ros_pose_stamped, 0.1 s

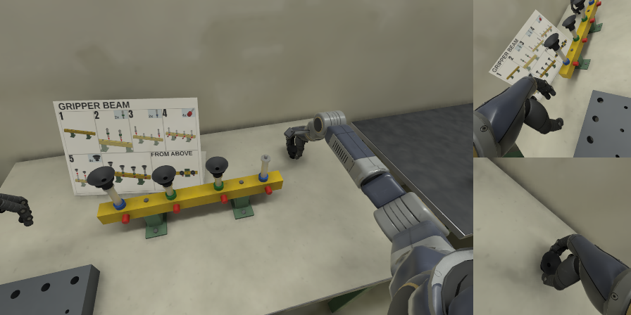R 668 -369 32, 0 0 -100, 100 1 0, 37, tips 15 18 124, 24 71 125, 7 70 125, -10 40 64, -21 39 57. L 422 381 192, 0 0 -100, -77 64 0, 52, tips 15 -13 124, 24 -81 125, 6 -80 125, -10 -40 66, -21 -39 60. Base. Head -13 45. Camera 113 -18 617, 69 -16 -71, -23 -97 0
right_pose: {position: {x: 0.6683, y: -0.3685, z: 0.0317}, orientation: {x: -0.704, y: -0.711, z: 0.000, w: 0.000}}
right_gripper: {position: 0.0369}
right_thumb: {thumb_x: 0.0151, thumb_y: 0.0184, thumb_z: 0.1241}
right_index: {index_x: 0.0235, index_y: 0.0710, index_z: 0.1248}
right_middle: {middle_x: 0.0065, middle_y: 0.0697, middle_z: 0.1254}
right_ring: {ring_x: -0.0097, ring_y: 0.0403, ring_z: 0.0636}
right_little: {little_x: -0.0210, little_y: 0.0392, little_z: 0.0571}
left_pose: {position: {x: 0.4222, y: 0.3809, z: 0.1921}, orientation: {x: 0.422, y: -0.907, z: 0.000, w: 0.002}}
left_gripper: {position: 0.0523}
left_thumb: {thumb_x: 0.0150, thumb_y: -0.0132, thumb_z: 0.1242}
left_index: {index_x: 0.0242, index_y: -0.0806, index_z: 0.1253}
left_middle: {middle_x: 0.0059, middle_y: -0.0803, middle_z: 0.1253}
left_ring: {ring_x: -0.0095, ring_y: -0.0403, ring_z: 0.0663}
left_little: {little_x: -0.0215, little_y: -0.0389, little_z: 0.0597}
base: {forward: 0.0000, left: 0.0000, turn_left: 0.000}
head: {pan: -0.227, tilt: 0.784}

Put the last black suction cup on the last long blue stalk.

right_gripper: {position: 0.0183}
right_thumb: {thumb_x: 0.0153, thumb_y: 0.0285, thumb_z: 0.1226}
right_index: {index_x: 0.0228, index_y: 0.0636, index_z: 0.1234}
right_middle: {middle_x: 0.0055, middle_y: 0.0608, middle_z: 0.1221}
right_ring: {ring_x: -0.0097, ring_y: 0.0404, ring_z: 0.0606}
right_little: {little_x: -0.0203, little_y: 0.0397, little_z: 0.0555}
left_pose: {position: {x: 0.4223, y: 0.3808, z: 0.1921}, orientation: {x: 0.422, y: -0.907, z: 0.000, w: 0.002}}
left_gripper: {position: 0.0521}
left_thumb: {thumb_x: 0.0150, thumb_y: -0.0136, thumb_z: 0.1242}
left_index: {index_x: 0.0241, index_y: -0.0813, index_z: 0.1252}
left_little: {little_x: -0.0213, little_y: -0.0390, little_z: 0.0598}
base: {forward: 0.0000, left: 0.0002, turn_left: 0.000}
head: {pan: -0.225, tilt: 0.784}
